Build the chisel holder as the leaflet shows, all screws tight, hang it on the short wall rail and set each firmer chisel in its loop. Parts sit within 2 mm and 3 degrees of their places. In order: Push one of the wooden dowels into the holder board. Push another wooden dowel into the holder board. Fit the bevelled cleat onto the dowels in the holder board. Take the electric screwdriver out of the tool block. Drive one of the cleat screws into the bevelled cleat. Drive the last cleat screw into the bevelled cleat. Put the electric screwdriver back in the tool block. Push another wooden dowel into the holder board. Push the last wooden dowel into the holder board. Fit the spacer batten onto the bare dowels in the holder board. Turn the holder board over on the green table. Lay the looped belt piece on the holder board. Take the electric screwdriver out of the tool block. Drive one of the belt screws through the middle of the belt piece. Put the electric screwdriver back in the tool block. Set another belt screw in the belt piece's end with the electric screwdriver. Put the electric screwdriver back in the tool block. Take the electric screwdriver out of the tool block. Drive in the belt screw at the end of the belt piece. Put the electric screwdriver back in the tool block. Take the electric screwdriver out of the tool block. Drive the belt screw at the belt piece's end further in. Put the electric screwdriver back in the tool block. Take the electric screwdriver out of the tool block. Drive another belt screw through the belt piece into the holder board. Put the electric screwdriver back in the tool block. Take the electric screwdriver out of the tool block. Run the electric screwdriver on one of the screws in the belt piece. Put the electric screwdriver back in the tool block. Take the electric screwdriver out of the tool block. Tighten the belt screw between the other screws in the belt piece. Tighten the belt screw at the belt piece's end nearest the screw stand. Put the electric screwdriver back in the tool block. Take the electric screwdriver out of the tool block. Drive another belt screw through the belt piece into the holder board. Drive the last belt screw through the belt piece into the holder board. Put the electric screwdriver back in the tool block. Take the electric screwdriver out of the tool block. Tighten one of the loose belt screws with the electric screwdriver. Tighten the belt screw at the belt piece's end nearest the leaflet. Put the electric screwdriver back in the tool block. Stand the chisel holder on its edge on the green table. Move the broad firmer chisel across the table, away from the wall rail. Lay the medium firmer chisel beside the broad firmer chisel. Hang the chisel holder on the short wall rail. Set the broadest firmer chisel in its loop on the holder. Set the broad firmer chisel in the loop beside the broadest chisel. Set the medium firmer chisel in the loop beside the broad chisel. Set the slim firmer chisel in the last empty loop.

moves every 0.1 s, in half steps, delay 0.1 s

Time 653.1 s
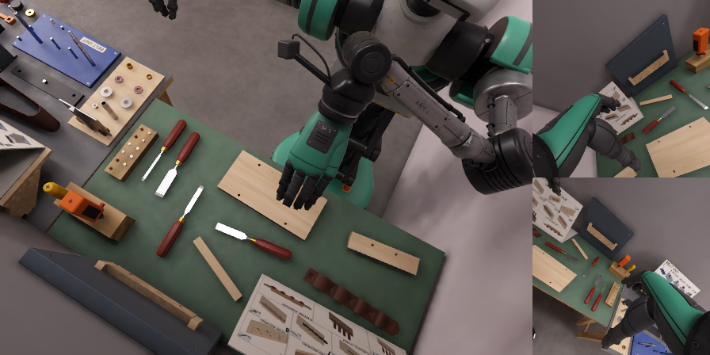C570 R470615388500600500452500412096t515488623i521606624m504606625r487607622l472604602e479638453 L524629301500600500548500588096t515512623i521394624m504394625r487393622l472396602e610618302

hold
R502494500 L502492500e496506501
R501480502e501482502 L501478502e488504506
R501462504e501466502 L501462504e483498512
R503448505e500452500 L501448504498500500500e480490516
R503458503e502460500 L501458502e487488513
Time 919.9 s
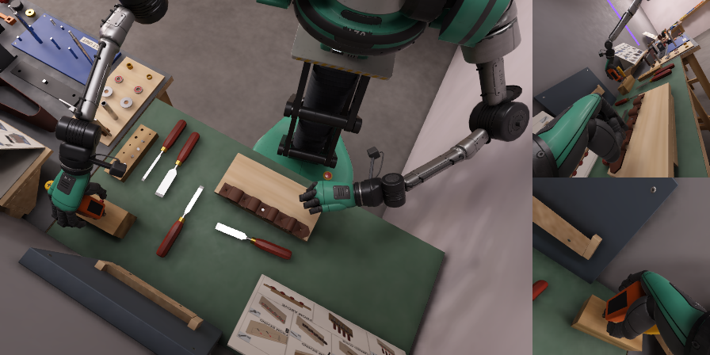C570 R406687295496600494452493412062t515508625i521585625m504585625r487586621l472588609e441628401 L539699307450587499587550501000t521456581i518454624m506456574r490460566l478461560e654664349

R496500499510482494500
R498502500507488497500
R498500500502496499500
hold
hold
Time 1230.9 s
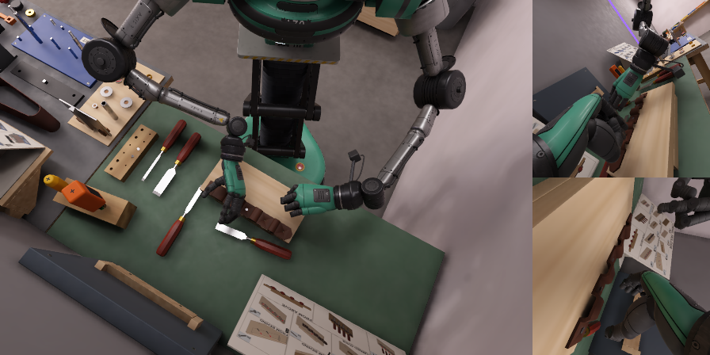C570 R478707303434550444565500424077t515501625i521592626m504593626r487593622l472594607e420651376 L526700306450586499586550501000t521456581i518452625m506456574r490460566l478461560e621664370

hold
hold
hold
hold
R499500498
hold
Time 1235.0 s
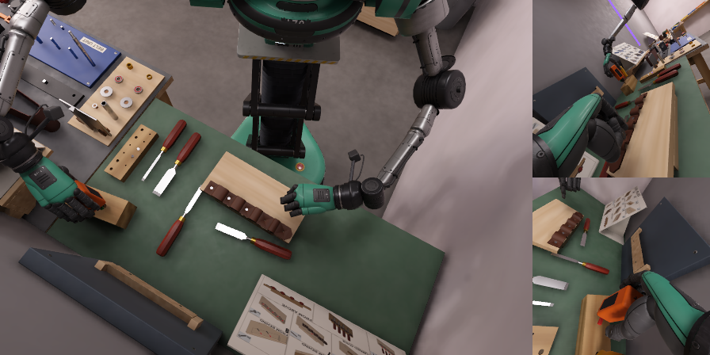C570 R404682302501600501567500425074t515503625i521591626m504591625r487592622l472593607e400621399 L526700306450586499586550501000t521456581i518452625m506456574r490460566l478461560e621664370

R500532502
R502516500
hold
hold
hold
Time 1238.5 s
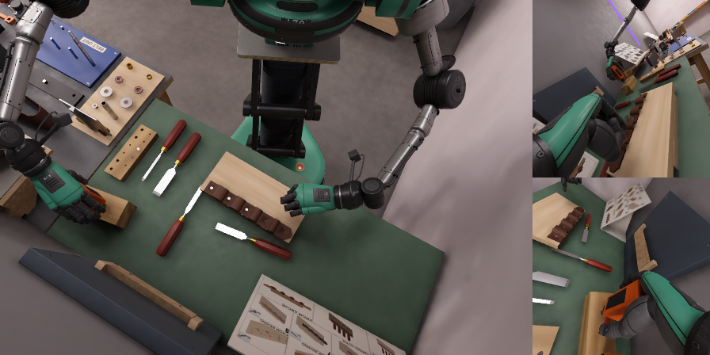C570 R404687302501600500567499425076t526500625i521591626m504591625r487592622l473591608e400623398 L526700306450586499586550501000t521456581i518452625m506456574r490460566l478461560e621664370

Rt494501500
Rt493501500
Rt494500500
Rt497505500i500494500m500494500r500494500
Rt499520500i500482500m500486500r500489500
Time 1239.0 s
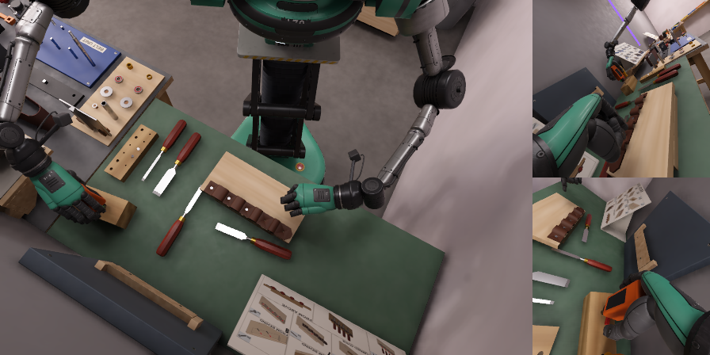C570 R404687302501600500567499426074t518502625i521591626m504591625r487592622l473591608e400623398 L526700306450586499586550501000t521456581i518452625m506456574r490460566l478461560e621664370

Rt499520500i500483500m500486500
Rm500488500
R498502500t500505500i500492499
Rt502503500i500492499m499492499
Rt503502500i501491498m499489498
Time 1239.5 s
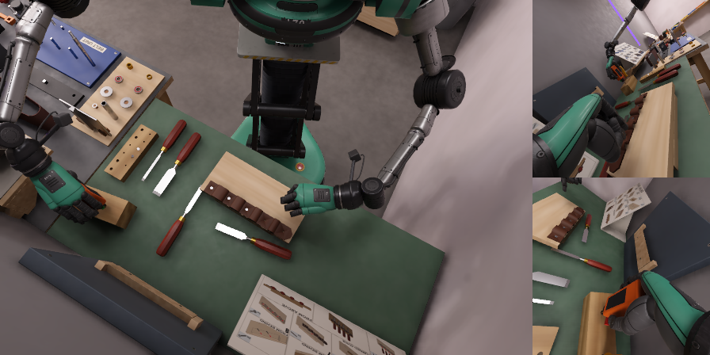C570 R404687302501600500567499426041t517519625i521574626m504576626r487582622l473591608e400623398 L527700306450586499586550501000t521456581i518452625m506456574r490460566l478461560e621664370

Rt505502500i500491498m500487497
Rt505503500i500491498m500485496
Rm501485494
hold
hold
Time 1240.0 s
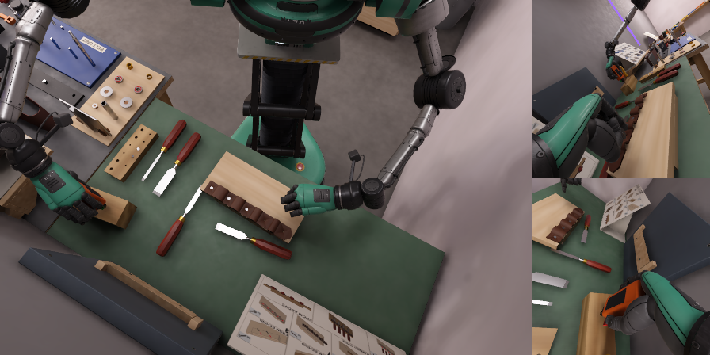C570 R404687302502600499567498426040t522518625i521572625m504573626r487581622l473591608e400623398 L527700306450586499586550501000t521456581i518452625m506456574r490460566l478461560e621664370

R497468503
R495438503
R498442500
R502470500
hold
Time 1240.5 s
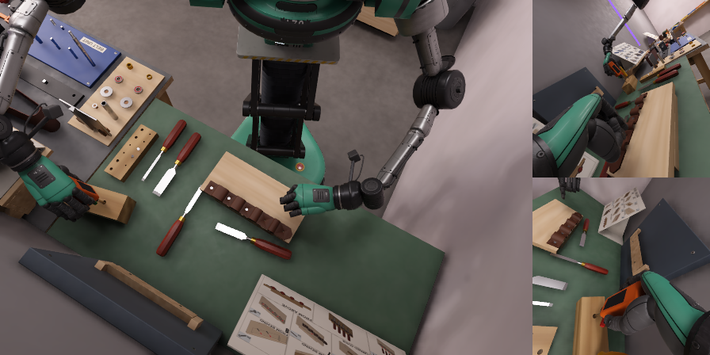C570 R403680302501600500567499425038t525516625i521570625m504569624r487581622l473591608e400621400 L526700306450586499586550501000t521456581i518452625m506456574r490460566l478461560e621664370

hold
hold
hold
R500494502501500502500
hold
R504472501502500500500
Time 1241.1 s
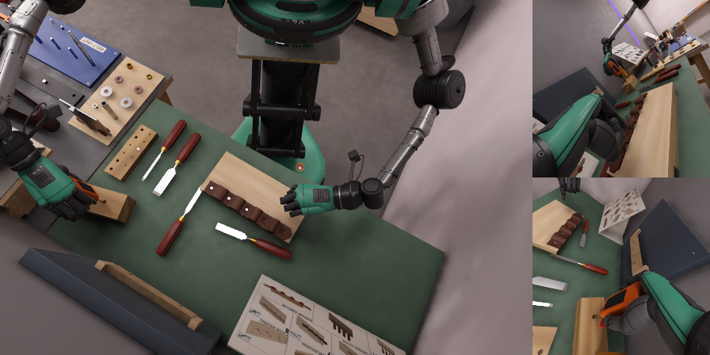C570 R404679302501600500567499425038t525516625i521569625m504569624r487581622l473591608e400621399 L526700306450586499586550501000t521456581i518452625m506456574r490460566l478461560e621664370

R510432502
R534420506
R570446510500498500500
R596478510500496502500t494507500i500506501m500507502
R606496510t491508499i499510501m500512503
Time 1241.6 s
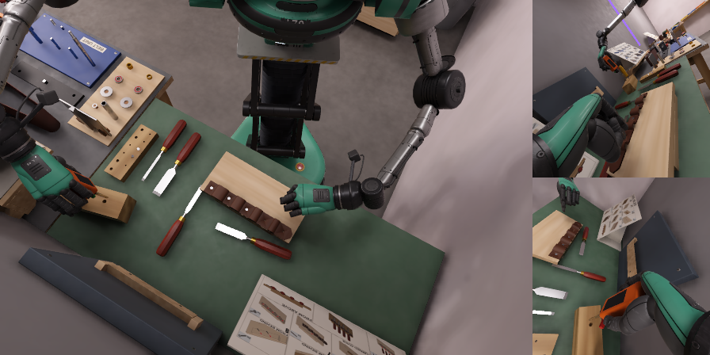C570 R411667303501600500567500426038t525515625i521568625m504568624r487581622l473591608e399618402 L526700306450586499586550501000t521456581i518452625m506456574r490460566l478461560e621664370

R608506513500498500500t489508499i499512501m500515503
R610510513499498498500t492504499i499507500m500507501
R610512513497496497500t500504500i500498500m500496499e499498496
R608510511496496499500t506502500i500493500m500491498e501498486
R606508510t507501500i501493500
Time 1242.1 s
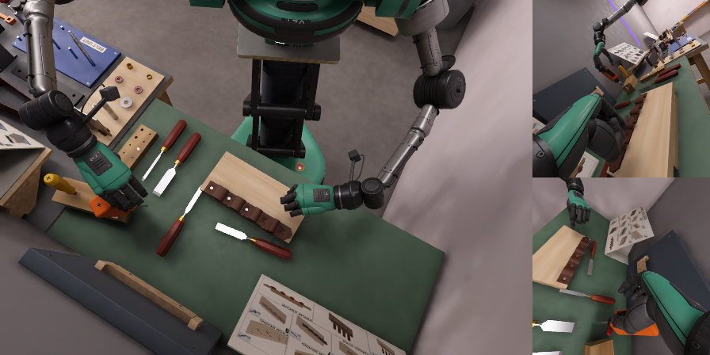C570 R439668306500600499569499427042t513523625i520580626m504580627r487581622l473591608e399618403 L526700306450586499586550501000t521456581i518452625m506456574r490460566l478461560e621664370

R606510510498498500500t505500500
R606510512
R606508514498496500500i500499500m500499500
R606508514
R606508512498498500500
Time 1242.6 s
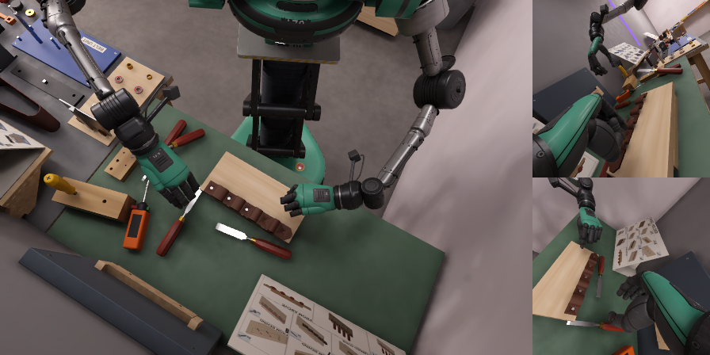C570 R467670308500600497571498429034t520524625i521573626m504573625r487581622l473591608e401620395 L526700306450586499586550501000t521456581i518452625m506456574r490460566l478461560e621664370

R592514509498498500500
R569526506
R540526505
R518514504
hold
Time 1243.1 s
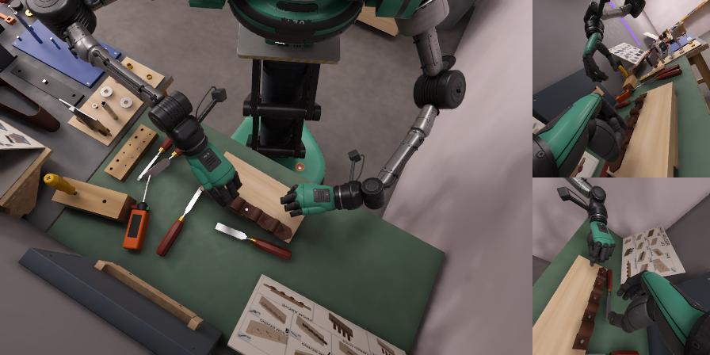C570 R487675310500600496572497430033t520524625i521573626m504573625r487581622l473591608e406626384 L527700306450586499586550501000t521456581i518452625m506456574r490460566l478461560e621664370

hold
hold
hold
Rt500499500i500502500
Rt499492501i500510501m500505501r500493498l500498500
Rt497479502i501520502m501516502r501473487l502481502
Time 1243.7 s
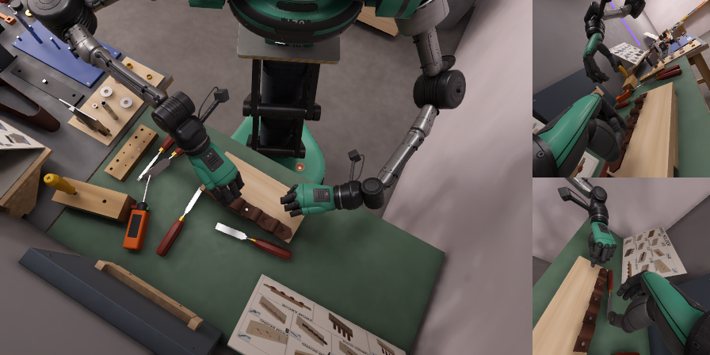C570 R488676310500600496572497430035t520524625i521574626m504573625r487581622l473591608e406626383 L526700306450586499586550501000t521456581i518452625m506456574r490460566l478461560e621664370

Rt496470499i502527499m502527501r502463468l506456489
Rt496473497i502519497m502527499r502470453l506453466
Ri502511497l503472452
Ri501505498
Rl500500487
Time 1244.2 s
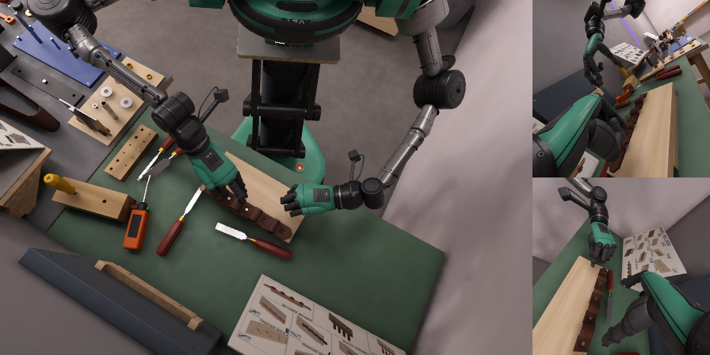C570 R488676310500600496572497430096t515489623i524603625m506605626r490540572l479538568e406626384 L526700306450586499586550501000t521456581i518452625m506456574r490460566l478461560e621664370

Rr500500498l500501497
R493502496500508500500t500509501i500496500m500495500r500501495l500501498
R479506491500522500500t500515502i500491500m500489500
R468510488500534500500t500515501m500489500
R464510488498538500500t500511500i500495498m500489500
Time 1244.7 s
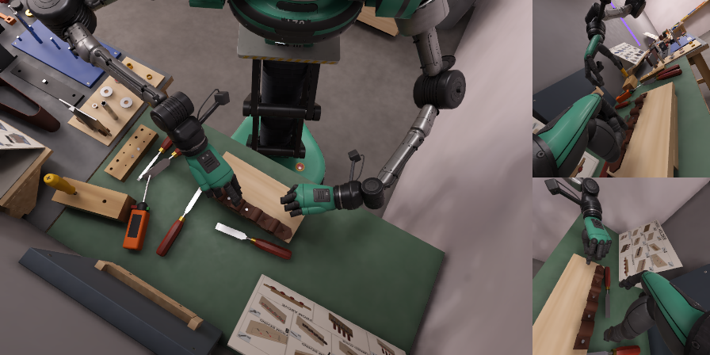C570 R485677309500600496564497423081t515499625i523594627m506598626r490540566l478540560e405626384 L526700306450586499586550501000t521456581i518452625m506456574r490460566l478461560e621664370

R466510488498538500500t500510500i500494499m500489500
R466510486498538500500t500505500i500491500m500489500e496494507
R466512486500538500500t500503500i500495500m500495500
R464510486500538500500i500496500m500497500
R464512486500538500500t500506499m500497499r500500499l501500499
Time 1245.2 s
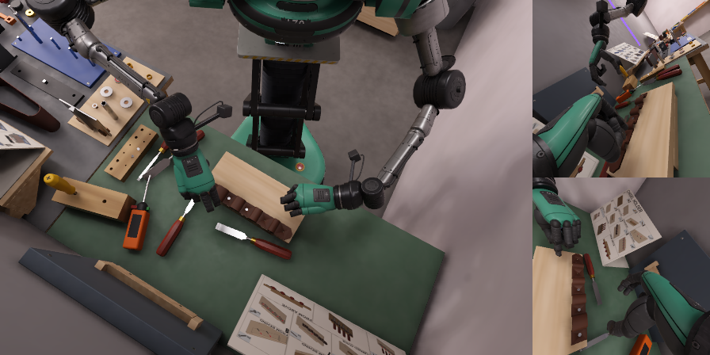C570 R476680306499600496534496406059t515510625i523584626m506584626r490540566l478540560e404625387 L526700306450586499586550501000t521456581i518452625m506456574r490460566l478461560e621664370

R464512488498538501500t499500500m500498500r500499500l501500500
R466512488498538501500t500505500i500496500m500496500r500500499l500500499
R466510488500538500500t500498500i500499500m500501500r500500501l500499500
R466510486500538500500
R466512486500538500500
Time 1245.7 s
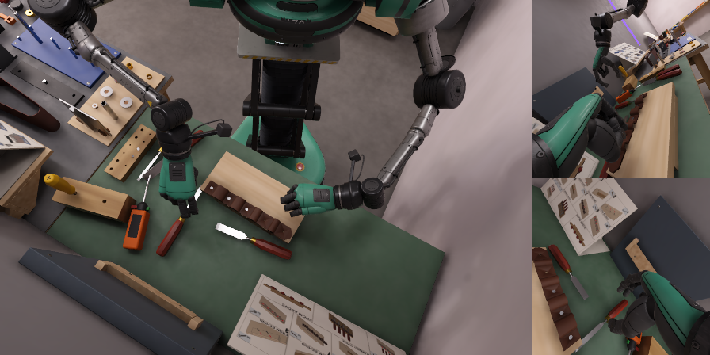C570 R466683302498600496500496400053t515513624i523581626m506581625r490540566l479539559e404627387 L526700306450586499586550501000t521456581i518452625m506456574r490460566l478461560e621664370

R466512486500538500500
R464510486500540502500
R466510486500538502500
R464512488500538500500
R464512488498538500500
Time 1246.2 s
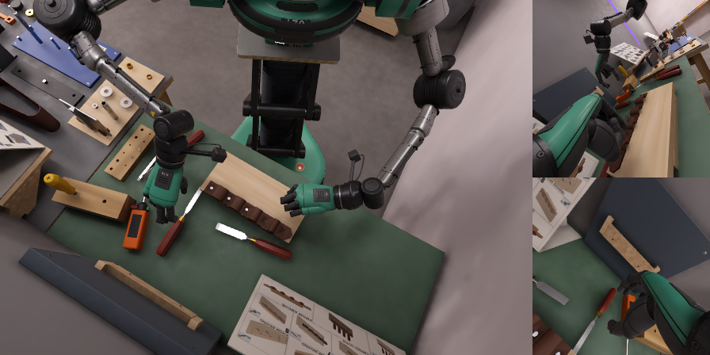C570 R457686299496600496465495406056t515512624i523582626m506583625r490540567l479539559e406629384 L526700306450586499586550501000t521456581i518452625m506456574r490460566l478461560e621664370

R464512488498538501500
R466510486500538502500e511504480
R466510486500538500500
R464510486500538500500
R466512488500538500500
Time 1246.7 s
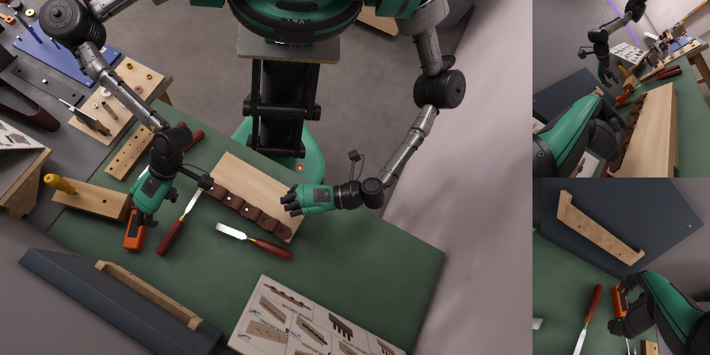C570 R448689295495600497435495424056t515512624i523582626m506583625r490540567l479539559e409631380 L526700306450586499586550501000t521456581i518452625m506456574r490460566l478461560e621664370

R464512488500538500500
R464512486500538500500
R466512486500538500500
R466510486498538501500
R466510486498538501500
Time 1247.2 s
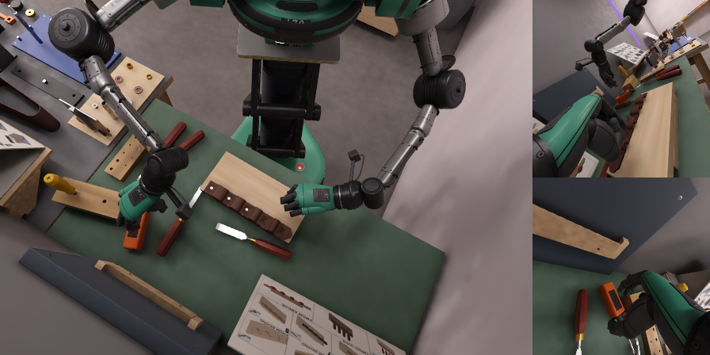C570 R438692292495600499413495450056t515512624i523582626m506583625r490540567l479539559e413635375 L526700306450586499586550501000t521456581i518452625m506456574r490460566l478461560e621664370

R464510486500538500500
R464512486500538500500
R464512486500538500500e522504474
R464512486500538500500e523502472
R465510484498538500500
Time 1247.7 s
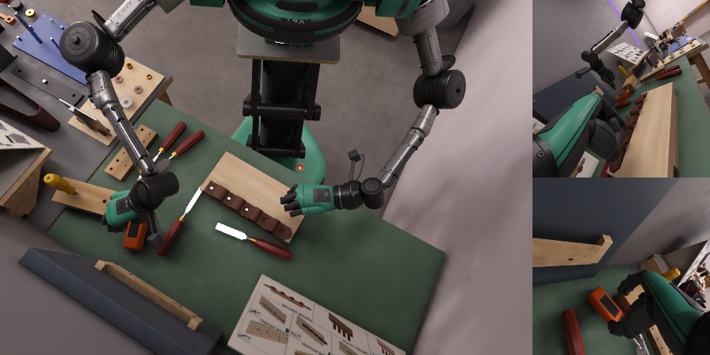C570 R429695288495600500402495483056t515512624i523582626m506583625r490540567l479539559e418637369 L526700306450586499586550501000t521456581i518452625m506456574r490460566l478461560e621664370

R470524489500534502500
R478542491500526502500
R485546494500516500500
R492526498
hold
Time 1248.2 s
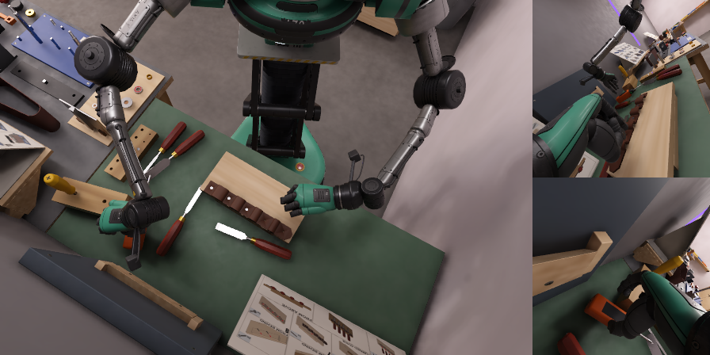C570 R423704285495600501400495507056t515512624i523582626m506583625r490540567l479539559e424640363 L526700306450586499586550501000t521456581i518452625m506456574r490460566l478461560e621664370

hold
hold
hold
R500526502500504500500
R498554501500506500500
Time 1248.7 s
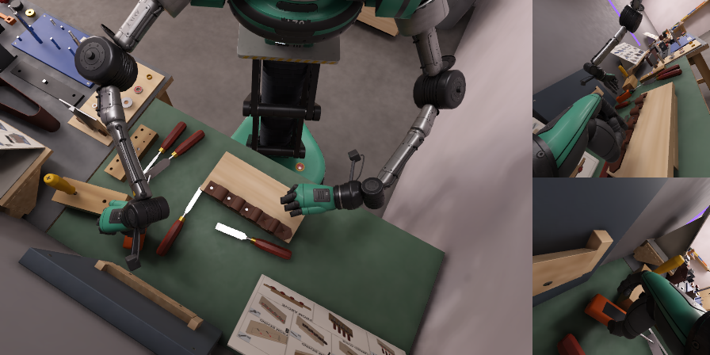C570 R423704285495600501400495507056t515512624i523582626m506583625r490540567l479539559e425641363 L526700306450586499586550501000t521456581i518452625m506456574r490460566l478461560e621664370

R498568501
R498564500
R500552502
R502534500
R500516502
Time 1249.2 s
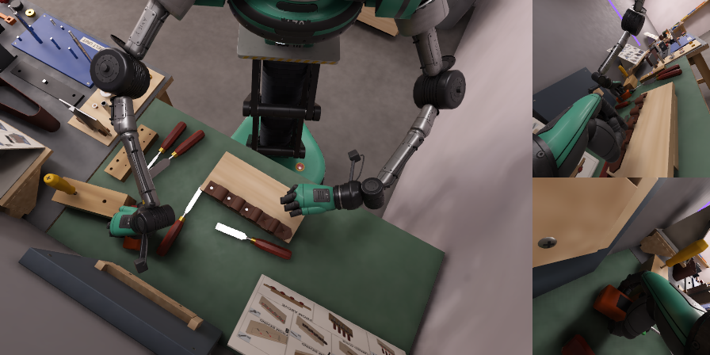C570 R422720286495600501401495509056t515512624i523582626m506583625r490540567l479539559e430647362 L526700306450586499586550501000t521456581i518452625m506456574r490460566l478461560e621664370

R500504500
R500500500
hold
Rt500503500i500497500m500497500
Rt500505500i500495500m500495500
Rt500505500
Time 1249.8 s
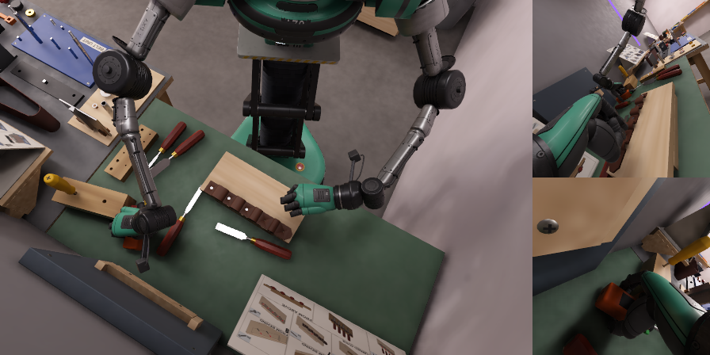C570 R422721286495600501401495509053t515513624i523580626m506581625r490540567l479539559e431648362 L526700306450586499586550501000t521456581i518452625m506456574r490460566l478461560e621664370

Rt500504500i500495500m500495500
Rt500504500i500495500m500495500
Rt500504500i500495500m500495500
Rt500504500i500494500m500495500
Rt500499500i500499500m500495500
Rt500507499i500496499m500497499r500500499
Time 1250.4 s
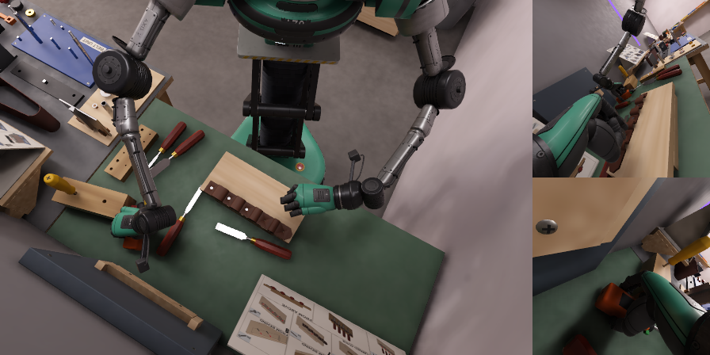C570 R422721286495600501401495509039t515519625i524573626m506573626r490540567l479539559e431648362 L526700306450586499586550501000t521456581i518452625m506456574r490460566l478461560e621664370

Rt501516497i499493498m500495498r500500497l501501498
Rt502523495i499489498m500491497
Ri499489498m500491497r500500497l501500497
Rt502522495i499487498m500489497r500500497l501500497
Ri499487497r500500497
Rr500500497l500500498
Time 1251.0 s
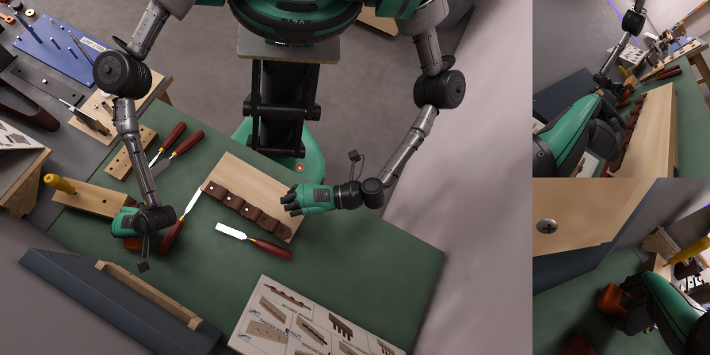C570 R422721286495600501401495509037t515521624i524572626m506572625r490540563l479539556e431648362 L526700306450586499586550501000t521456581i518452625m506456574r490460566l478461560e621664370

Rr500500497l500500498
hold
Rr500501497l500501498
hold
hold
Rr500501499l500501499
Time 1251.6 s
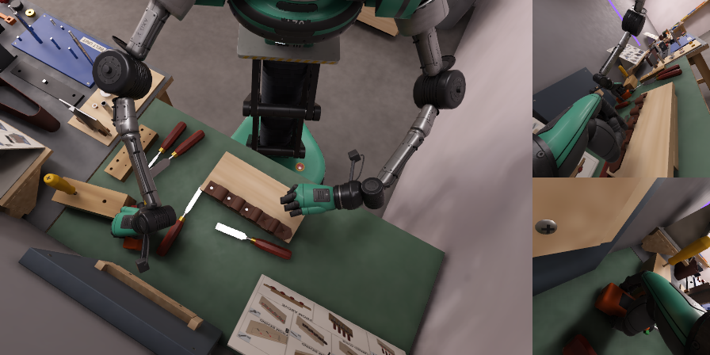C570 R422721286495600501401495510037t515520624i524572626m506572625r490541557l479540552e431648362 L526700306450586499586550501000t521456581i518452625m506456574r490460566l478461560e621664370

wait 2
R502492500r499501499l500501499
R506486499
R510480502e494488499
R517476506
R518472512
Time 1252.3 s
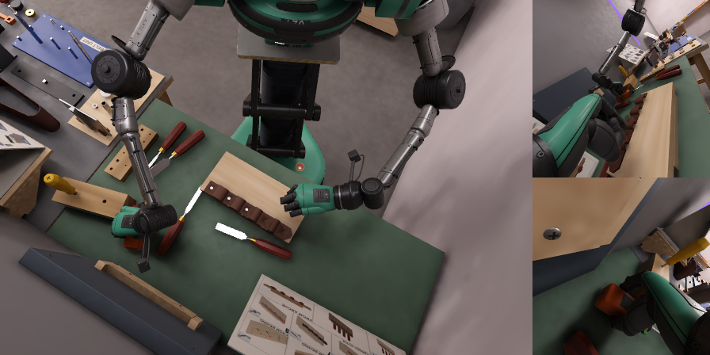C570 R423719286495600501401495509037t515520624i524571625m507572626r490542556l478542551e430647362 L526700306450586499586550501000t521456581i518452625m506456574r490460566l478461560e621664370

R517472514
R510480510
hold
hold
hold
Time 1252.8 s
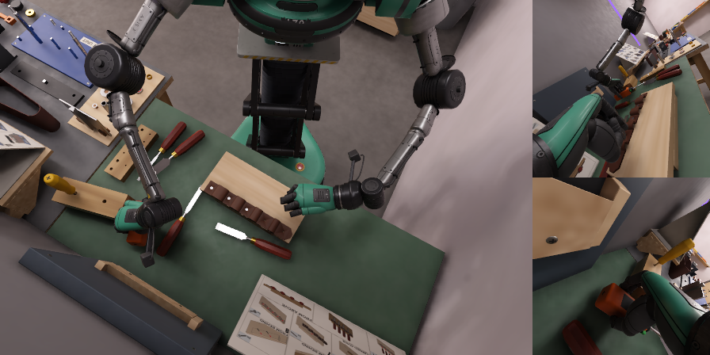C570 R427714288495600500401495509037t515520624i524571625m507572626r490542556l478542551e427645364 L526700306450586499586550501000t521456581i518452625m506456574r490460566l478461560e621664370

hold
R508476510
R516454520
R521436525
R519436525
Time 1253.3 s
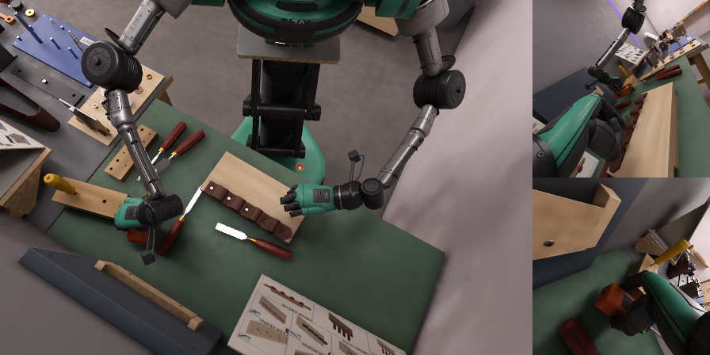C570 R428710290495600501401495509037t515520624i524571625m507572626r490542556l478542551e425644365 L526700306450586499586550501000t521456581i518452625m506456574r490460566l478461560e621664370

R513456515
hold
hold
hold
hold
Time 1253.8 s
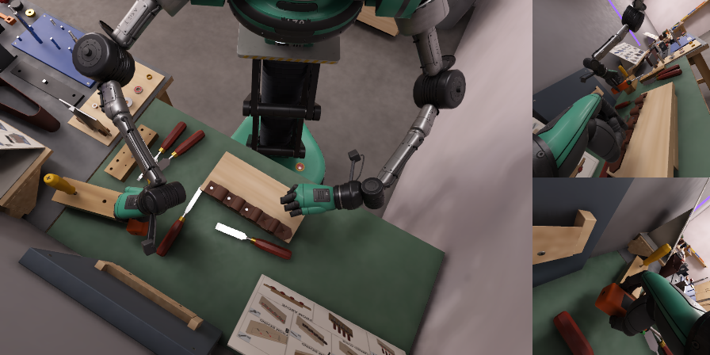C570 R431702293495600501401495509037t515520624i524571625m507572626r490542556l478542551e422642367 L526700306450586499586550501000t521456581i518452625m506456574r490460566l478461560e621664370

hold
Rt503522494i498489497r500501500
R500490502500500502500
R495460503493502503500
R490430508485502503500e469472519
R483430512474502504500e457470533
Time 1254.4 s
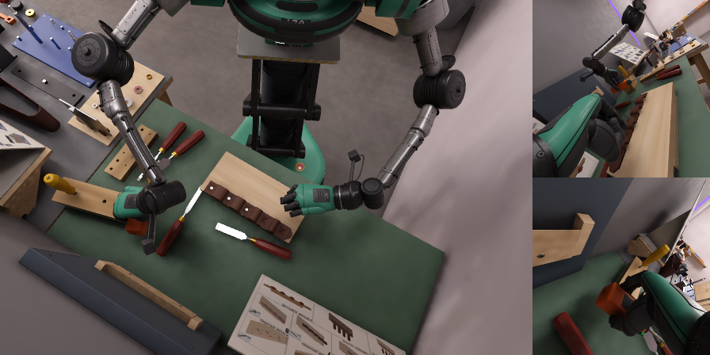C570 R430699293494600499401494510037t517520624i523572625m506572626r490543556l478542550e421641367 L526700306450586499586550501000t521456581i518452625m506456574r490460566l478461560e621664370

R478448517466504504500e455478545
R473460518464504506500e458484550
R474462516464504506500e462482551
R476462517462504506500
R476462517462504506500
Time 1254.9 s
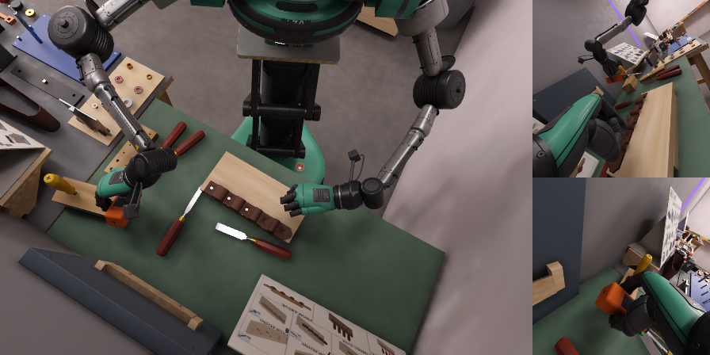C570 R424685296489595470401493515037t517520624i523572625m506572626r490543556l478542550e410635378 L526700306450586499586550501000t521456581i518452625m506456574r490460566l478461560e621664370

R476462517464504506500
R474462515464504506500
R474464515462504506500t501522495m499490496
R474464516462504506500
R476464517462504506500
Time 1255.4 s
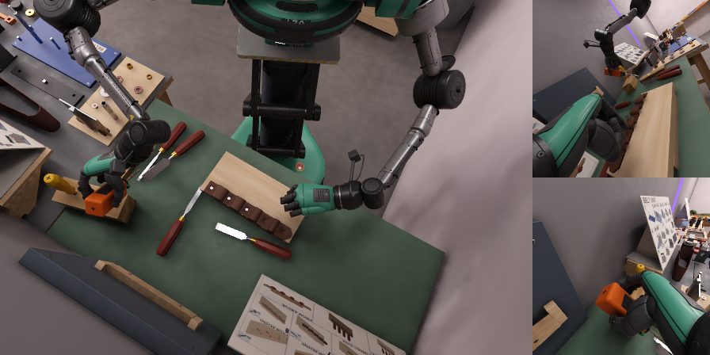C570 R417675299482578440402494520037t516520624i523572625m506572626r490543556l478542550e404630391 L526700306450586499586550501000t521456581i518452625m506456574r490460566l478461560e621664370

R476462515464504506500
R481470512470504505500
R486478509479502503500
R488484507481502502500
R488482506481502504500e497508520
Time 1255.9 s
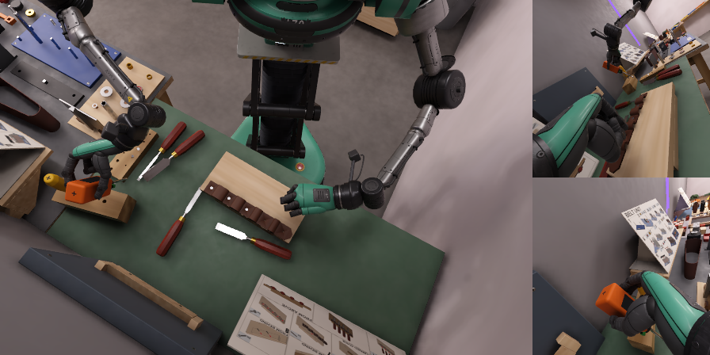C570 R412667301477557421403496525037t515520624i523572625m505572625r490543556l478542550e400626400 L526700306450586499586550501000t521456581i518452625m506456574r490460566l478461560e621664370

R490482506483502504500e501526523
R492486508485502503500e502532525
R488484507483502502500e504534528
R488482507483502502500e506536528
R488480507481502504500e510542529
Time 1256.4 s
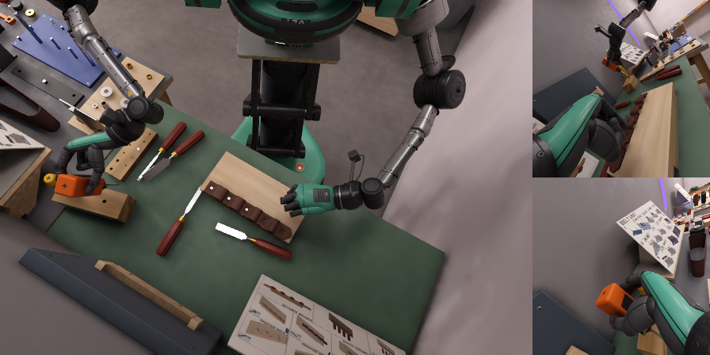C570 R409662302475543413404497527037t515520624i523572625m505572625r490543556l478542550e401631406 L526700306450586499586550501000t521456581i518452625m506456574r490460566l478461560e621664370

R484472509472504504500e516556539
R477474511466504504500i500489498e526574547
R476488513468504505500e536584547
R481500512474504506500e540578538
R490502506e526546520
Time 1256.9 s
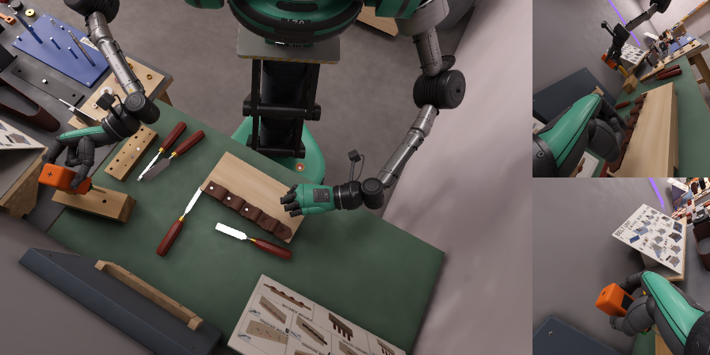C570 R404657304471521407404501529037t515520624i524571625m506572625r490543556l478542550e406647416 L526700306450586499586550501000t521456581i518452625m506456574r490460566l478461560e621664370

hold
R502498500498500500500
R502498500
hold
hold
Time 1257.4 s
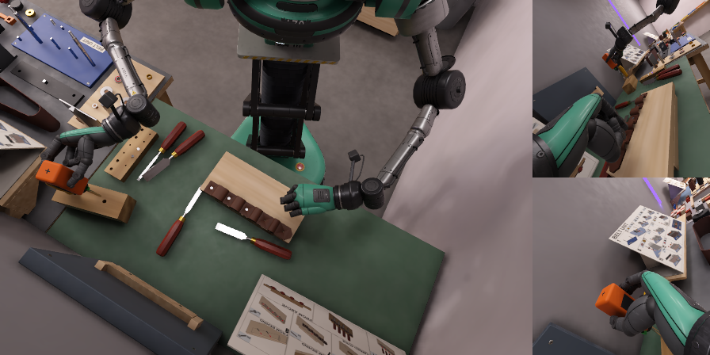C570 R402658305470514406405501530037t514520624i524571625m506572625r490543556l478542550e409653419 L526700306450586499586550501000t521456581i518452625m506456574r490460566l478461560e621664370

hold
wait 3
R500520500496500501500e522532509
R500540500493500503500e542558516
R500536500e534546512
hold
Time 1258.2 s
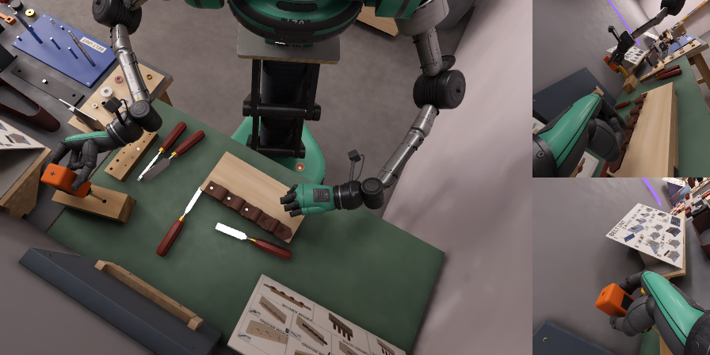C570 R402663305470512405405501530037t514520624i524571625m506572625r490543556l478542550e413659421 L526700306450586499586550501000t521456581i518452625m506456574r490460566l478461560e621664370

hold
R501498502
Rt504523494m500489496
hold
hold
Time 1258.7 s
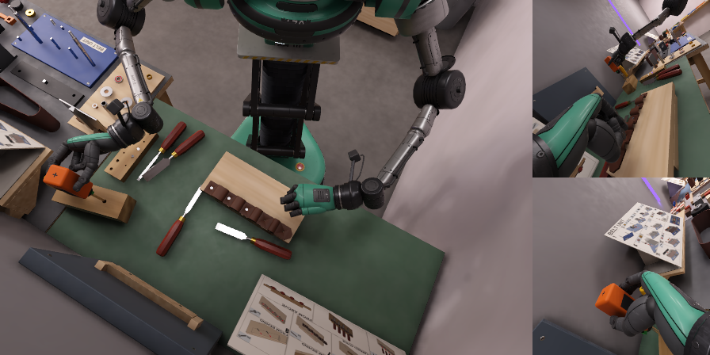C570 R402664305470511405405501530037t515520624i524571625m506572625r490543556l478542550e415661421 L526700306450586499586550501000t521456581i518452625m506456574r490460566l478461560e621664370

R500504500
R500512500e512512503
R500516500e516516504
R500514500e514514503
hold
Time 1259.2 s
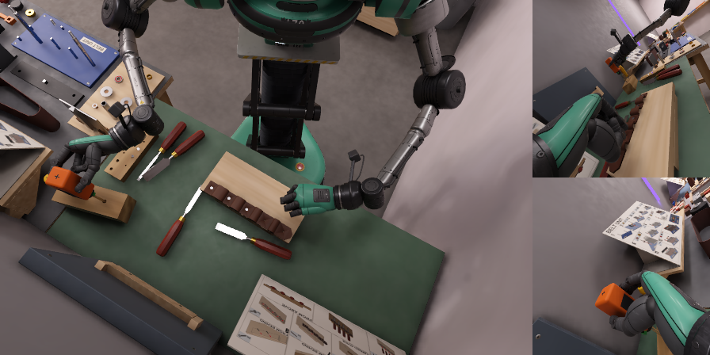C570 R402666305470511405405501530037t515520624i524571625m506572625r490543556l478542550e417663422 L526700306450586499586550501000t521456581i518452625m506456574r490460566l478461560e621664370

hold
hold
R500518500e518518504
R500540500e537534509
R500552500e549542511
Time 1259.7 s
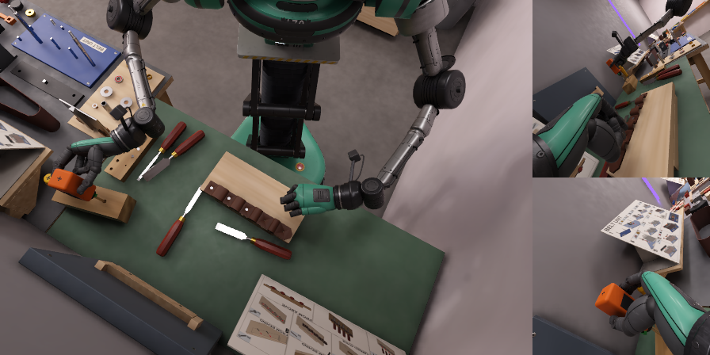C570 R402670305470512405405501530037t515520624i524571625m506572625r490543556l478542550e419665422 L526700306450586499586550501000t521456581i518452625m506456574r490460566l478461560e621664370

R500548502t504522495e549540511
R501534502e537530509
R501520502e521516505
R502510500e514510503
R500510500e512508501
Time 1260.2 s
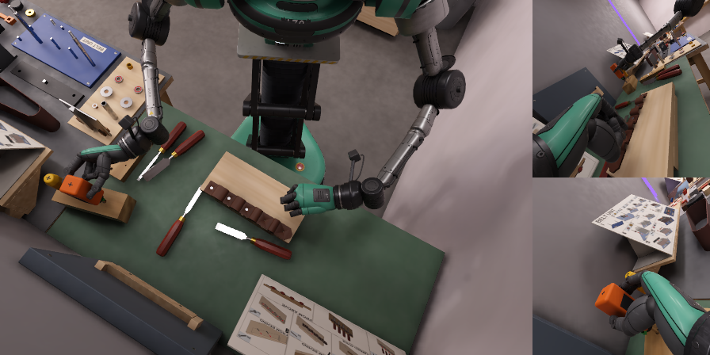C570 R402679305470511405405501530037t515520624i524571625m506572625r490543556l478542550e429673425 L526700306450586499586550501000t521456581i518452625m506456574r490460566l478461560e621664370

R500506500
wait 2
R500500500t503517496i499492498m500492497
Rt501506499i499497499m500497499
Rt500499500i500501500m500501500
Rt500499500i500501500m500501500
Rt500499500i500502500m500502500
Rt500498500i500502500m500502500
